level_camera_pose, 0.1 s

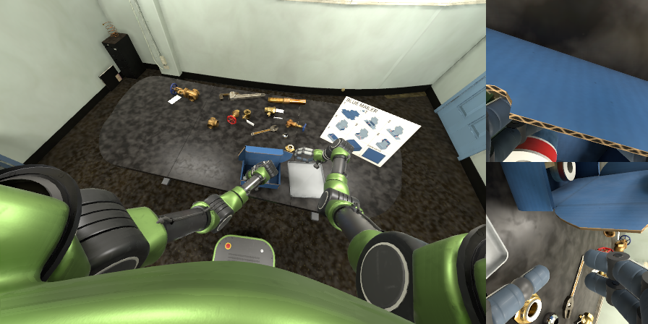R 326 808 513, -80 49 34, -47 -87 15, 30, tips 0 -24 145, 12 23 146, -12 23 147. L 63 925 417, 4 96 26, -99 7 -9, 33, tips 0 25 144, 12 -26 146, -12 -23 146. Base. Camera 1696, 0 86 50, 100 0 0
R581702378420549534453413515030t500500500i500500500m500500500 L516731354504596526401507491033t500500500i500500500m500500500 B500500500

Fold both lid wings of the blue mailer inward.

R581702379420549534453413516030t500500501i500501501 L516734354505597525401508491030t500498501i500503500
